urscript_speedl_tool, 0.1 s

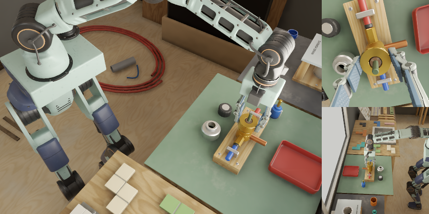R 266 731 539, 0 100 1, 82 0 -57, 54. Base. Camera 851, 0 78 63, 100 0 0

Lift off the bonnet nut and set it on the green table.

speedl(in_tool([0.000, 0.000, 0.000, 0.01, 0.00, -0.36]), a=5)
rq_move(172)
set_base([0.000, 0.000, 0.00])
